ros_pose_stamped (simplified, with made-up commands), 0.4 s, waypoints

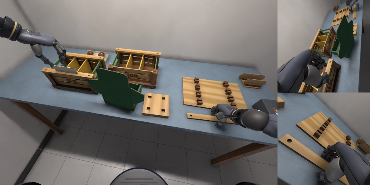R 420 -402 15, 0 0 -100, 99 -12 0, 49, tips 15 15 124, 21 79 126, 4 79 125, -12 79 121, -28 81 109. L 541 340 285, 0 0 -100, -54 84 0, 24, tips 15 -27 124, 21 -67 126, 4 -66 125, -12 -67 122, -27 -69 109. Base. Head 0 52. Camera 126 0 604, 62 0 -78, 0 -100 0
right_pose: {position: {x: 0.4201, y: -0.4020, z: 0.0152}, orientation: {x: -0.748, y: -0.664, z: 0.001, w: 0.000}}
right_gripper: {position: 0.0486}
right_thumb: {thumb_x: 0.0153, thumb_y: 0.0151, thumb_z: 0.1243}
right_index: {index_x: 0.0209, index_y: 0.0787, index_z: 0.1255}
right_middle: {middle_x: 0.0035, middle_y: 0.0786, middle_z: 0.1253}
right_ring: {ring_x: -0.0121, ring_y: 0.0790, ring_z: 0.1212}
right_little: {little_x: -0.0275, little_y: 0.0810, little_z: 0.1089}
left_pose: {position: {x: 0.5407, y: 0.3404, z: 0.2850}, orientation: {x: -0.283, y: 0.959, z: 0.000, w: 0.002}}
left_gripper: {position: 0.0240}
left_thumb: {thumb_x: 0.0152, thumb_y: -0.0273, thumb_z: 0.1243}
left_index: {index_x: 0.0208, index_y: -0.0666, index_z: 0.1256}
left_middle: {middle_x: 0.0039, middle_y: -0.0659, middle_z: 0.1254}
left_ring: {ring_x: -0.0123, ring_y: -0.0672, ring_z: 0.1217}
left_little: {little_x: -0.0272, little_y: -0.0694, little_z: 0.1095}
base: {forward: 0.0000, left: 0.0000, turn_left: 0.000}
head: {pan: -0.001, tilt: 0.901}

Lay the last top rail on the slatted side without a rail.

right_pose: {position: {x: 0.4206, y: -0.4021, z: 0.0161}, orientation: {x: -0.752, y: -0.660, z: 0.001, w: 0.000}}
right_gripper: {position: 0.0458}
right_thumb: {thumb_x: 0.0153, thumb_y: 0.0181, thumb_z: 0.1243}
right_index: {index_x: 0.0209, index_y: 0.0762, index_z: 0.1256}
right_middle: {middle_x: 0.0036, middle_y: 0.0761, middle_z: 0.1253}
right_ring: {ring_x: -0.0121, ring_y: 0.0766, ring_z: 0.1212}
right_little: {little_x: -0.0275, little_y: 0.0780, little_z: 0.1088}
left_pose: {position: {x: 0.5404, y: 0.3404, z: 0.2852}, orientation: {x: -0.283, y: 0.959, z: -0.002, w: 0.002}}
left_gripper: {position: 0.0231}
left_thumb: {thumb_x: 0.0154, thumb_y: -0.0272, thumb_z: 0.1240}
left_index: {index_x: 0.0218, index_y: -0.0659, index_z: 0.1247}
left_middle: {middle_x: 0.0044, middle_y: -0.0654, middle_z: 0.1249}
left_ring: {ring_x: -0.0124, ring_y: -0.0676, ring_z: 0.1217}
left_little: {little_x: -0.0271, little_y: -0.0697, little_z: 0.1095}
base: {forward: 0.0001, left: 0.0000, turn_left: 0.000}
head: {pan: 0.001, tilt: 0.901}
